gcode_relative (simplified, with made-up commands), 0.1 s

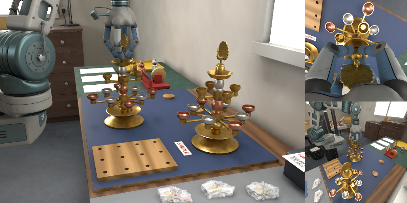R 445 163 276, 0 0 -100, 39 92 0, 22, tips 0 -19 158, 21 0 158, 0 22 158, -20 0 157. Base. Camera 270 -872 460, 25 91 -33, 96 -27 0

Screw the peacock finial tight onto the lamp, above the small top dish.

G91 G1 X-0.4 Y0.0 Z-0.1 A0.0 B0.0 C-12.1 S6.8
